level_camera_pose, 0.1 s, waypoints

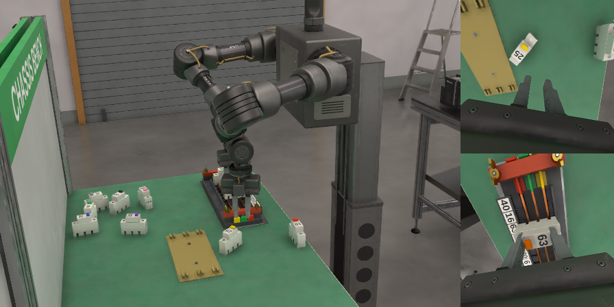R -16 787 1793, 0 100 0, -97 0 -24, 44. L 4 753 1478, 0 100 0, 99 0 -17, 24. Base. Camera 895, -1 35 94, 100 4 0
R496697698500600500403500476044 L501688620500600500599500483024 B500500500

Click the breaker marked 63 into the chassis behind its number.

R496700698500600500403500477033
